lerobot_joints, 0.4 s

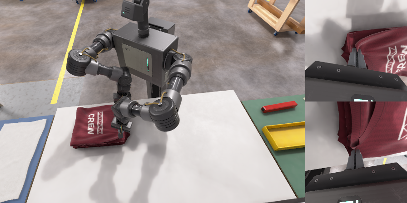R joints 105 -16 -113 127 -73 0 -4, 320 -37 90, 14 -20 -97, 79 -57 23, 2. L joints 100 21 -114 116 -56 -8 24, 475 96 89, 13 -20 -97, 35 -91 23, 3. Torso joints 720. Base. Camera 718 523 956, -50 -36 -79, -56 83 -3
{"right_j1.pos": 105.1, "right_j2.pos": -16.0, "right_j3.pos": -112.9, "right_j4.pos": 127.0, "right_j5.pos": -73.2, "right_j6.pos": -0.1, "right_j7.pos": -4.1, "right_grip.pos": 2, "left_j1.pos": 100.3, "left_j2.pos": 20.8, "left_j3.pos": -114.4, "left_j4.pos": 116.1, "left_j5.pos": -56.0, "left_j6.pos": -8.4, "left_j7.pos": 23.9, "left_grip.pos": 2, "t1.pos": 719.5, "forward.pos": 0.0, "left.pos": 0.0, "turn_left.pos": 0.0}

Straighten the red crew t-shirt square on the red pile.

{"right_j1.pos": 104.6, "right_j2.pos": -15.1, "right_j3.pos": -112.6, "right_j4.pos": 127.1, "right_j5.pos": -72.5, "right_j6.pos": -0.4, "right_j7.pos": -4.7, "right_grip.pos": 15, "left_j1.pos": 100.4, "left_j2.pos": 20.4, "left_j3.pos": -114.7, "left_j4.pos": 115.8, "left_j5.pos": -56.7, "left_j6.pos": -7.6, "left_j7.pos": 24.1, "left_grip.pos": 15, "t1.pos": 719.5, "forward.pos": 0.0, "left.pos": 0.0, "turn_left.pos": 0.0}
